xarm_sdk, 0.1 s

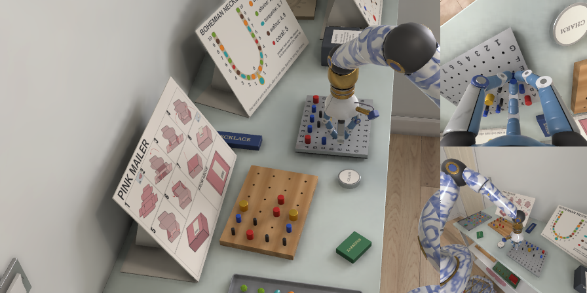R 339 -322 868, 0 -1 -100, 96 30 0, 8, tips 0 -12 146, 9 5 147, -12 7 146. Camera 641 924 2017, 1 -74 -67, -99 7 -10
arm.set_servo_cartesian([339.3, -321.8, 868.5, -179.8, 0.3, 107.2])
arm.set_gripper_position(47)
arm.move_thumb(0.0, -11.6, 146.1)
arm.move_index(9.3, 5.2, 146.6)
arm.move_middle(-11.8, 6.7, 146.0)

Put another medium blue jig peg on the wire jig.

arm.set_servo_cartesian([339.3, -321.8, 864.3, -179.8, 0.3, 107.2])
arm.set_gripper_position(0)
arm.move_thumb(0.0, -3.7, 142.6)
arm.move_index(-0.2, -0.2, 141.4)
arm.move_middle(-2.6, 1.3, 140.9)
